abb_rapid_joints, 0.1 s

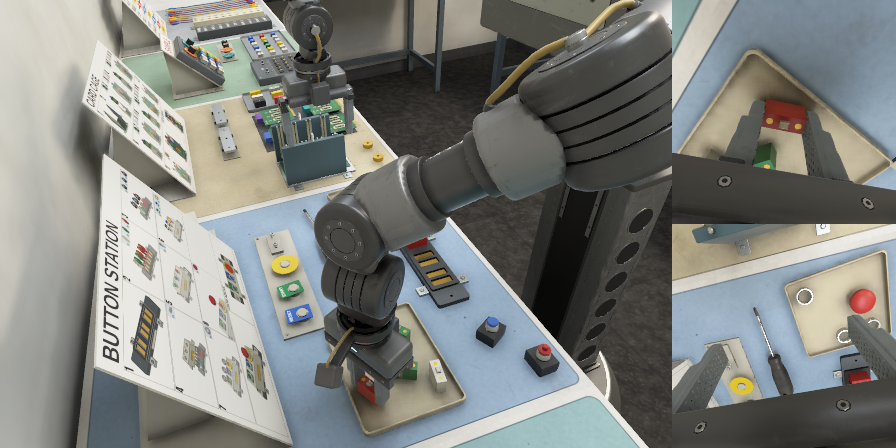R joints 106 24 -126 114 -58 2 -90, 467 -196 171, 0 0 -100, -100 7 0, 110. L joints 85 23 -126 72 -53 7 -14, 581 267 30, 0 0 -100, 39 -92 0, 35. Torso joints 866. Base. Camera 723 616 617, -25 -74 -62, -92 37 -8
T_ROB_R: MoveAbsJ [105.6,23.7,-125.7,114.3,-57.8,1.6,-89.5], vmax, fine, tool0;
T_ROB_R: g_MoveTo 110.0;
T_ROB_L: MoveAbsJ [85.0,22.5,-125.7,71.9,-52.6,6.6,-14.2], vmax, fine, tool0;
T_ROB_L: g_MoveTo 34.8;
Set_torso [866.1];
Set_base [0.0,0.0,0.0];

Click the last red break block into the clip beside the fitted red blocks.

T_ROB_R: MoveAbsJ [105.7,23.8,-125.7,114.5,-57.8,1.6,-89.5], vmax, fine, tool0;
T_ROB_L: MoveAbsJ [87.0,23.7,-124.5,75.8,-54.6,5.7,-11.6], vmax, fine, tool0;
T_ROB_L: g_MoveTo 22.8;
